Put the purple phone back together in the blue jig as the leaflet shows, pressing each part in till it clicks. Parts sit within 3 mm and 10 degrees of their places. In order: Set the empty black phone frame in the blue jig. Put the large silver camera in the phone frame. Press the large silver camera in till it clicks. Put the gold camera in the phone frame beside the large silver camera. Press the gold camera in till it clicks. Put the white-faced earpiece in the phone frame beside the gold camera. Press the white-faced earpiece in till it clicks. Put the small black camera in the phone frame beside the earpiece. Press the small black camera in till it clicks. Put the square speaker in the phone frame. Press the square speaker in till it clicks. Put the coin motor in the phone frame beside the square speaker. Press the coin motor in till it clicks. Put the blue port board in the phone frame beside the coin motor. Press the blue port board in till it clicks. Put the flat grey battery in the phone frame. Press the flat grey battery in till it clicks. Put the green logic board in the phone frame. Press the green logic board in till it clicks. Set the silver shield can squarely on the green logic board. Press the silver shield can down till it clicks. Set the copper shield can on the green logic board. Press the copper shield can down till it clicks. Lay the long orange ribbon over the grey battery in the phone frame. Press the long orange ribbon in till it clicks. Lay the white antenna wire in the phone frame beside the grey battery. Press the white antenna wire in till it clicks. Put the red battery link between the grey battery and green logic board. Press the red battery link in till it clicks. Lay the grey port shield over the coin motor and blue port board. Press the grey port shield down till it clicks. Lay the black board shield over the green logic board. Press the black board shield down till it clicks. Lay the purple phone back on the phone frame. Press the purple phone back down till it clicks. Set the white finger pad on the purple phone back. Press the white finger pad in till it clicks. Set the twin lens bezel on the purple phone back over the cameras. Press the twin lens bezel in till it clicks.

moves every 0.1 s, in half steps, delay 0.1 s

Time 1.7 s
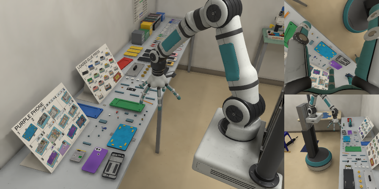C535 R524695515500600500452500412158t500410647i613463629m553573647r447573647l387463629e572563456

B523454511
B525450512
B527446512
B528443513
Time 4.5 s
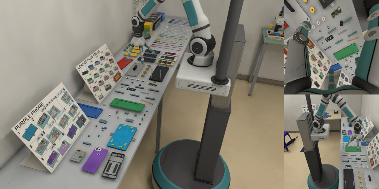C535 R498695639500600500471500404158t500410647i613463629m553573647r447573647l387463629e557563593

R499488480500504500500t500501500m499499500r501499500
R494474456500510500500t500505500m497496500r503496500
R490464428500516500500t500508500m496494500r504494500
R486460406500522500500t500510500m494492500r506492500
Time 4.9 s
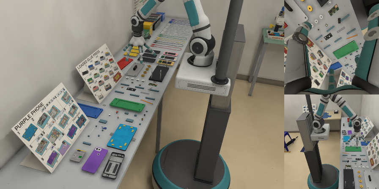C535 R496691633500600500466500406157t500413647i613463629m551570647r449570647l387463629e558562590

R482462389500526500500t500510500m494492500r506492500
R480466379499528501500t500508500m494491500r506491500
R479472375499530501500t500507500m494491500r506491500
R480478374497530500500t500505500m494491500r506491500
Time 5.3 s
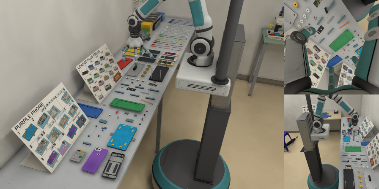C535 R492684608500600501448501414133t500425647i613463629m544560647r456560647l387463629e565557579

R478486372497530500500t500505500m494491500r506491500
R477488374499530501500t500506500m493491500r507491500
R478492372497530500500t500507500m494492500r506492500
R478494372497530500500t500508500m497497500r503497500
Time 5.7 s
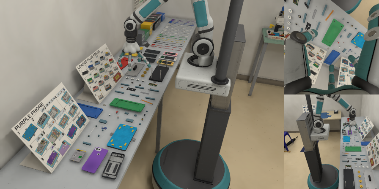C535 R487681580500600501430501428112t500432647i613463629m536550647r464550647l387463629e568556571

R478496372497530500500t500509500m497497500r503497500
R478498372497530500500t500509500
R477500374497530500500t500501499i500500501m497495499r503495499l500500501
R477500374499530501500t500498500m500499500r500499500
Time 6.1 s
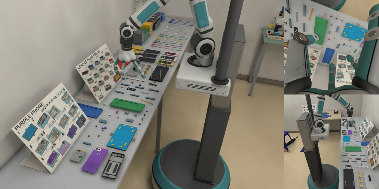C535 R483680552500600501416500446098t500442647i613463629m533546647r467546647l387463629e565557565

R477498374499530501500t500499500
R478498372497530500500t500503500m499499500r501499500
R478500372497530500500t500513499i498501502m494492499r506492499l502501502
R478502372497528500500t500501500i500500499m500501500r500501500l500500499
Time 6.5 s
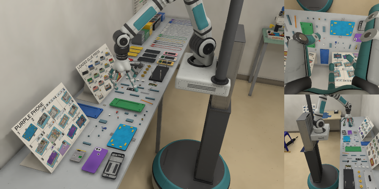C535 R478680524500600501406500467096t500442647i613463629m532544647r468544647l387463629e557560557

R477502374497528500500t500502500i500500499m501501500r500501500l500500499
R477502374499530501500t500496500m503505500r497505500
R477504371499530501500t500499500
R478506372497530500500i500500501l500500501
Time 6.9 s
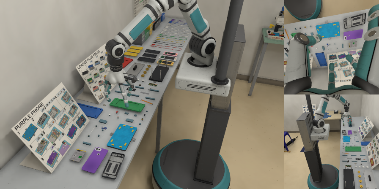C535 R473681496500600501401500489094t500445646i612464629m532544647r468544647l388464629e549566544

R479508375497530500500i501500500
R479512378499530501500l500500501
R481514388499526501500
R484514404499522501500
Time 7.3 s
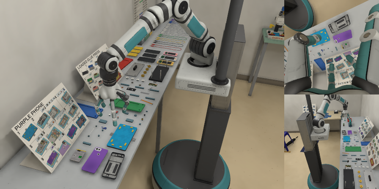C535 R469684468500600501401500511096t500444647i613464629m533546646r467546646l387463629e541578530

R490510431499516501500
R494508454497512500500l499500499
R498502479
R501500496
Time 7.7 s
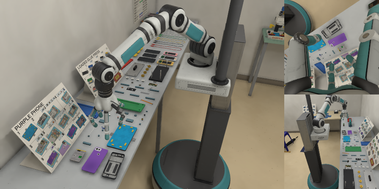C535 R466686454501600501403500523096t500444647i612464630m533546646r467546646l388464630e537589520

hold
Rl498499498
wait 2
R504496501l499500499
R504494501
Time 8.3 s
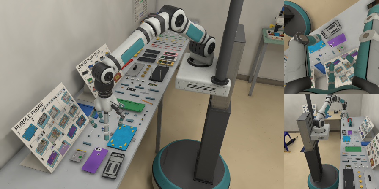C535 R466686454500600500403500523096t500444647i612464630m533546646r467546646l387463629e537589520

hold
hold
hold
R503500503l498499498
R503506503e498512496
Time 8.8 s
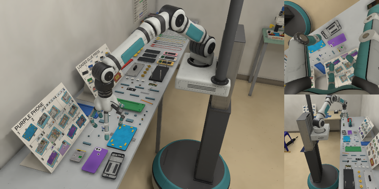C535 R466686453500600500403500523096t500444647i612464630m533546646r467546646l389464631e537589520

R503516503e498524496
R503524503l499500499e500534497
R501532501e500540497
R501540501e498544496
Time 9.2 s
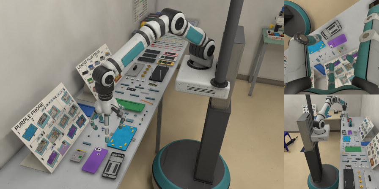C535 R466691454500600500403500523096t500444647i612464630m533546646r467546646l387463629e537593520

R503548503e497548494
R504550501e497550494
R504542501e498548496
R501540501e498546496
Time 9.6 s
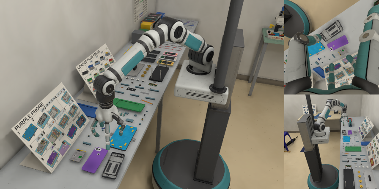C535 R466702454500600500403500523096t500444647i612464630m533546646r467546646l387464629e536602520

R503536503e498544496
R503534503e500544497
R504538501e500546497
R503540500e498548496
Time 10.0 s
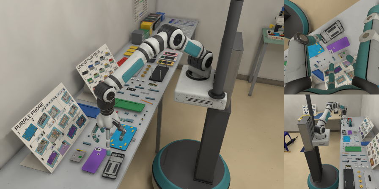C535 R466710454500600500403500523096t500444647i612464630m533546646r467546646l387464629e537611520

R501540501e498546496
R501538501e498544496
R503536503e500542497
R503534503e500542497
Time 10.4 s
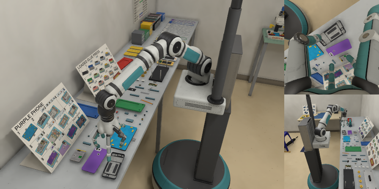C535 R466719454500600500403500523096t500444647i612464630m533546646r467546646l387464629e536620519

R501536501e500544497
R501536501e498544496
R503538500e498544496
R504534501e500542497
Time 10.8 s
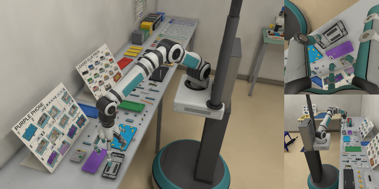C535 R466728454500600500403500523096t500444647i612464630m533546646r467546646l387464629e536629520

R503538503e500544497
R501538501e500546497
R501538501e498546496
R501538501e500544497
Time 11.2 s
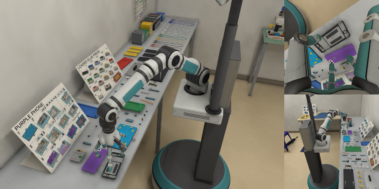C535 R466737454500600500403500523096t500444647i612464630m533546646r467546646l387464629e536638519

R503538503e500544497
R503538503e500546497
R503534500e500546497
R503526500e501542499
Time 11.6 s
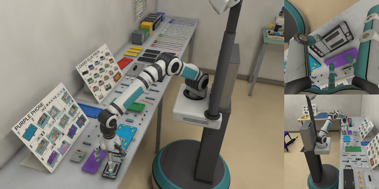C535 R466746454500600500403500523096t500444647i612464630m533546646r467546646l387464629e537647520

R501518501e501530499
R501508501
hold
hold
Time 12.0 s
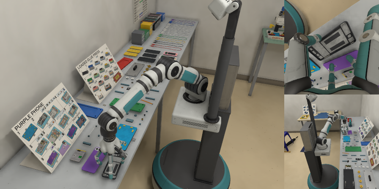C535 R466749454500600500403500523096t500444647i612464630m533546646r467546646l387464629e537652520

hold
hold
R504518501501502501500
R506536503
R506540503
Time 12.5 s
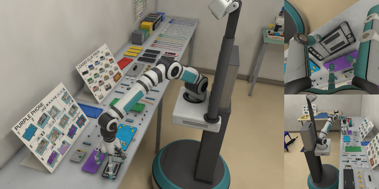C535 R466751454500600500403500523096t500444647i612464630m533546646r467546646l387464629e537653519

R504532501499502501500
R504518501
R501504501
hold
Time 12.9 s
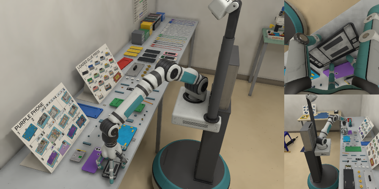C535 R467758454499600500403499524096t500444647i612464630m533546646r467546646l387464629e536655518

hold
Rt500502500m499498500r501498500
Rt500505500m497496500r503496500
hold
Rt500505500m497496500r503496500
Rt500505500m497496500r503496500
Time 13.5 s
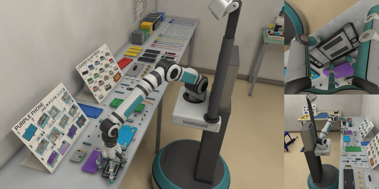C535 R467758454499600500403499524088t500448647i612464630m530542646r470542646l387464629e536655518

Rt500505500m497496500r503496500
Rt500505500m497496500r503496500
Rt500501500m497496500r500499500
Rt500503499i501500499m499498500r501498500l501500501
Rt500507498i498500501m498496499r503495499l503501503
Rt500509498i495502505m497495499r504494499l507502506
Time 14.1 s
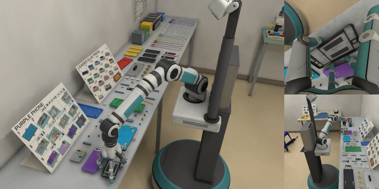C535 R467758454499600500403499524080t500452647i611464631m528539647r472539647l387464629e536655518

Ri493502506l508502507
Rt500509499i494502505m497494499r504494499l507502506
Ri494502504l506502505
Rl506502504
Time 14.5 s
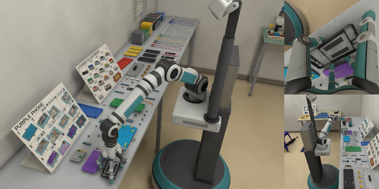C535 R467758454499600500403499524079t500453647i604466637m527539647r473539647l395466636e536655518

hold
R501490501t500508498i495501503m497493499r503493499l503501502
R503480503i493502504l505502503
R505464515r502493499l506502503
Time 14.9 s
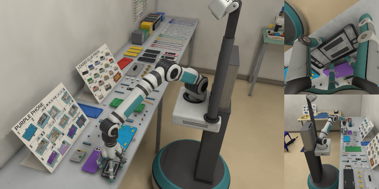C535 R467757454499600500403499524079t500453647i599468640m527539647r473539647l400468640e536655518

R507454531
R512458565500504500500t500509498i496501502l504501502
R516470593i496501502l505502502
R521482614500506500500
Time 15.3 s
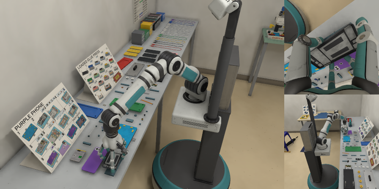C535 R468749464499600500403499526078t500453647i593470644m527538647r473538647l406470643e539647524

R521492622500506500500
R521496625501506499500
R521500622501506499500
R521504608500506500500
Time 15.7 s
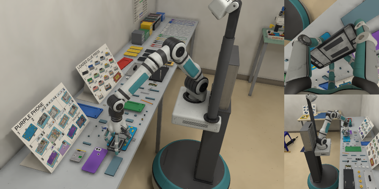C535 R472748490500600500405500530078t500453647i590470645m527538647r473538647l411471645e545634538

R517510588
R511520556503502500500
R506526529503502500500
R503516511
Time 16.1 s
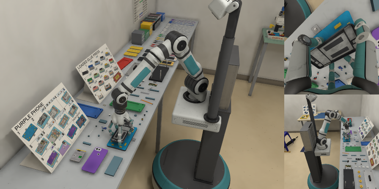C535 R475751507500600500405500532078t500453647i590470645m527538647r473538647l411471645e548629546

hold
R503498503
hold
hold
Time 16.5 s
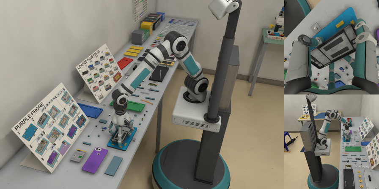C535 R475753508499600500406499533078t500453647i590470645m527538647r473538647l411471645e548630546

R504506498
R506512497
R504514498
R504510501
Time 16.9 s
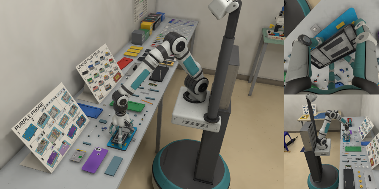C535 R475755507499600500406499533078t500453647i590470645m527538647r473538647l411471645e547630546

R503506503
hold
hold
R501498501
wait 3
Rt500505499m499496499r501496499
Rt500501500m500499500r500499500
Rt500499500m500501500r500501500
Rm500501500r499501500
Rt500499500m501501500
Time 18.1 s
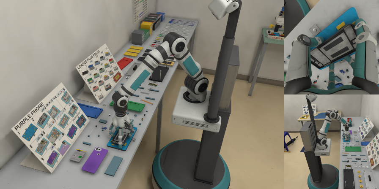C535 R475756507500600500406499533080t500452647i591470645m528539647r472539647l411471645e547631546

Rt500499500m501501500r499501500
Rt500497500i502500499m503503500r498502500l498499499
Rt500497500i502499499
hold
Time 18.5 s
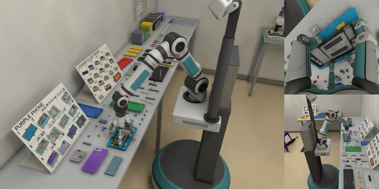C535 R475756507500600500406499533083t500450647i591470645m528540647r471540647l410471645e547631546

Rm501501500
hold
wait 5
R502480510t500503500i521494485m499498500r501498500l478493485
R500460524t500507500m497495500r504495500
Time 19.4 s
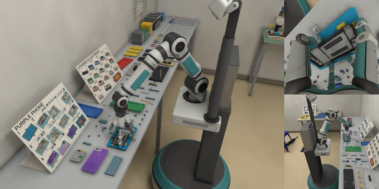C535 R475756507500600500406499533087t500448647i593469644m530542647r470542647l409470644e547631545

R497442551500498500500t500510497m495492498r506492497
R494434578t500511493m493490493r507490493
R489438601500498500500t500512490i502499498m493491491r506491490
R490450615500496500500t500511489m494492489r506491489
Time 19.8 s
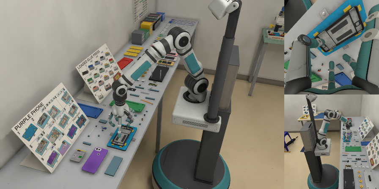C535 R474743520499600500405499532065t500460643i613464629m524533643r477533642l388464629e552626552

R487464624500496500500t500511492m494492492r506492492
R488478627500496500500t500508495m494492494r506491495
R488488629503496500500t500506498m493491498r506491498
R486492631503496500500m496495499r503495499
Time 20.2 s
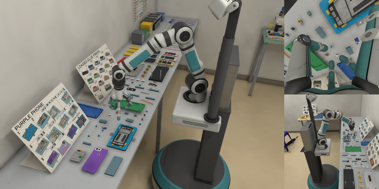C535 R470737547500600499404500529041t500472633i613463629m517524633r483523633l387464629e557623562

R486496631501496499500t500503500m497496500r503496500
R486498631500496500500t500504500m497496500r503497500
R488500629501496501500t500506500
R488500629501496501500t500506497i498501501m498496497r503497497l502500502
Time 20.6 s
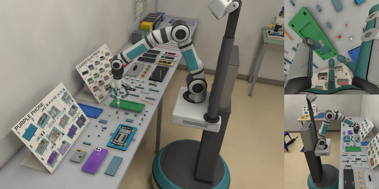C535 R467736576500600499403500526029t500476633i613463629m513518633r487517633l387464629e556623570

R486500631500496503500t500501500i500500499m499499500r500499500l500499500
R488502632497496503500t500500499i500500499m499499499r500499499l500500501
R489504631492496506500t500504498i498501502m497496498r503496498l503501502
R489510628489496509500t500500501i501500500m500500501r500500501l500501500
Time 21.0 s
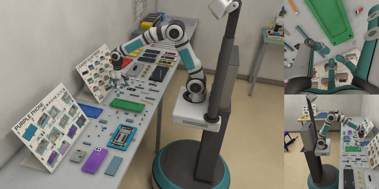C535 R463737604498600496403499523024t500479632i612464629m511516632r488516632l387463629e551625579

R490516615484496512500t500502499m499498499r501499499
R492520595481496512500t500498502m502502502r498502502l498499498
R496524567485498511500
R499526537490500508500
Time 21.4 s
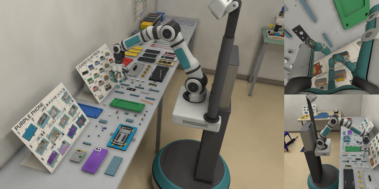C535 R460741627491598483402494520021t500481631i613464629m511515632r489515632l391465633e546631592

R499516516l496499496
hold
hold
hold
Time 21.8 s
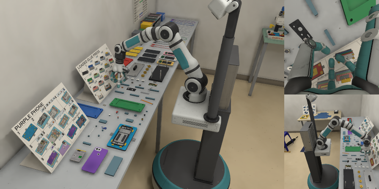C535 R460744630489597480402493520023t500480632i613464629m512516633r488516633l391465633e544634596

hold
hold
R503498497
hold
hold
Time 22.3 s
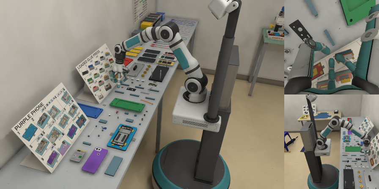C535 R460744630489597481402493520023t500480632i613464629m512516633r488516633l391465633e544634596

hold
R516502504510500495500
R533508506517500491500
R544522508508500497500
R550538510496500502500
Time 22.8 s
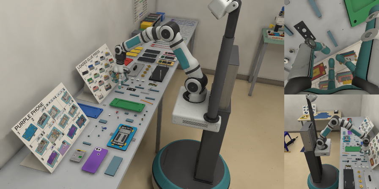C535 R463745630492599487402495520024t500480632i613464629m512516633r488516633l391465633e545632594

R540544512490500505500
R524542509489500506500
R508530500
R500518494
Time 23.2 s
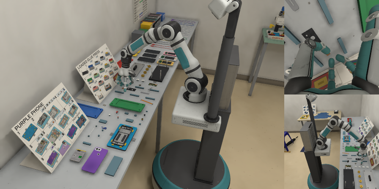C535 R471754632489598481402493520024t500480632i613464629m512516633r488516633l391465633e546633597

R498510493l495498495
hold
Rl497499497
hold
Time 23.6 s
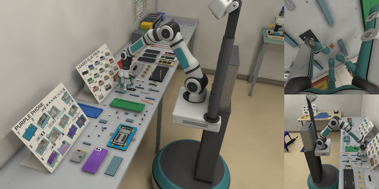C535 R471756632489598482402493520024t500480632i613464629m512516633r488516633l386463628e545634598

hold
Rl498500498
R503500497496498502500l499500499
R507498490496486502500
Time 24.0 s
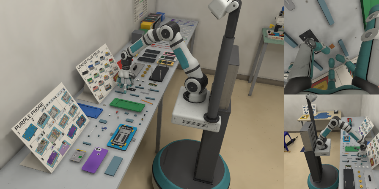C535 R471756632489598482402493520024t500480632i613464629m512516633r488516633l384462626e545634598

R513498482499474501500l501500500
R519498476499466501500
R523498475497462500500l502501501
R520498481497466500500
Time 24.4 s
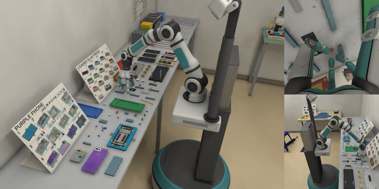C535 R473756628492598480400493504024t500480632i613464629m512516633r488516633l385462626e546633597

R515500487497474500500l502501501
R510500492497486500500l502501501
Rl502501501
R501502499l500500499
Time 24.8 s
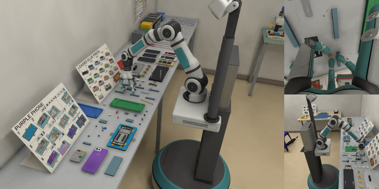C535 R477756625497598479401493484024t500480632i613464629m512516633r488516633l387463629e547632595

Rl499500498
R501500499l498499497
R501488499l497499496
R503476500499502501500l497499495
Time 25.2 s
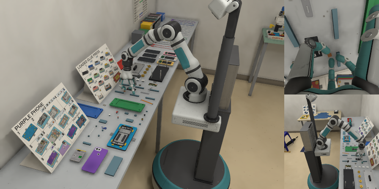C535 R477755625497598479401493484024t500480632i613464629m512516633r488516633l388463630e547632595

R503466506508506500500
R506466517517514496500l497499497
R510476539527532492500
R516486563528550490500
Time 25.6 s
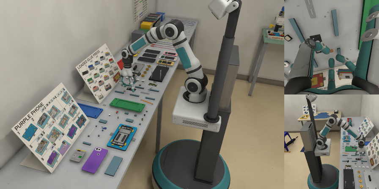C535 R477749628497599488400496492024t500480632i613464629m512516633r488516633l388464630e550629592

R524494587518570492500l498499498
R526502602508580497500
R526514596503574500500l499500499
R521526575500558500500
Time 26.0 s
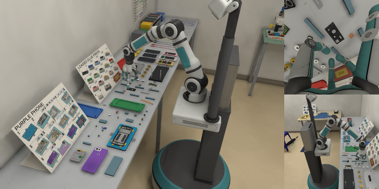C535 R482749648500600500410500543024t500480632i613464629m512516633r488516633l387463629e551630596

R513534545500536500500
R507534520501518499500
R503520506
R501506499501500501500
